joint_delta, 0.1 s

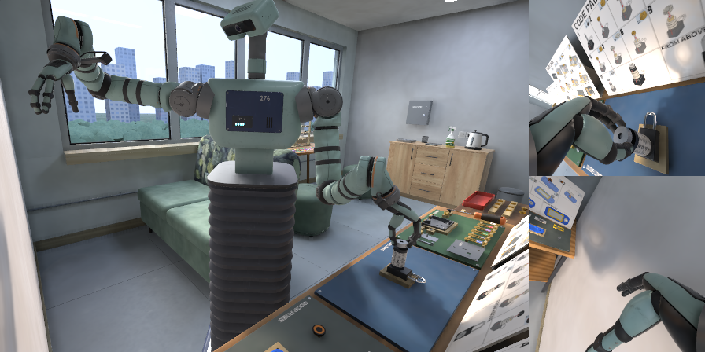R joints -22 93 47 118 117 -91 53, 358 -432 399, 0 0 -100, 100 0 0, 81, tips 13 -10 103, 18 89 104, 3 90 105. L joints 10 5 12 114 24 -148 124, 356 401 99, 0 0 -100, 2 -100 0, 22, tips 12 -21 104, 20 -55 105, 5 -56 105. Torso joints 365. Base. Camera 989 58 421, -97 -2 -25, -3 100 4

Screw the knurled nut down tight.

R500500500501500500501500 L494508495505507507490484t501491498i499504500m500504499 B500500500
